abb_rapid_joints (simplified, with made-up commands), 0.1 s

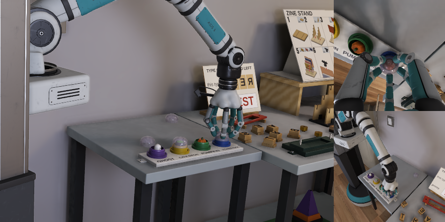R joints 19 56 76 0 47 17, 663 -212 901, 0 0 -100, 81 -59 1, 37, tips 0 -27 146, 26 -9 146, 16 21 146, -15 21 146, -26 -8 146. Torso joints 767. Base. Camera -825 -1129 1427, 76 59 -26, 63 -77 8
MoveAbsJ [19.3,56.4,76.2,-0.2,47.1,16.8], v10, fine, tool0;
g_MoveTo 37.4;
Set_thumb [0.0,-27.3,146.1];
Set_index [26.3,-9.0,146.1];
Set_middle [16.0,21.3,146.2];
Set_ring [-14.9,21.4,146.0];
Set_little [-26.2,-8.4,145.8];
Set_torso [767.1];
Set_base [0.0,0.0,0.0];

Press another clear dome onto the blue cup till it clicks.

MoveAbsJ [19.3,57.7,75.9,-0.2,46.4,16.8], v80, fine, tool0;
g_MoveTo 22.7;
Set_thumb [0.0,-12.2,139.0];
Set_index [5.4,-1.9,135.2];
Set_middle [3.1,4.4,135.3];
Set_ring [-2.8,3.2,135.1];
Set_little [-6.1,-2.3,135.8];
Set_torso [766.0];
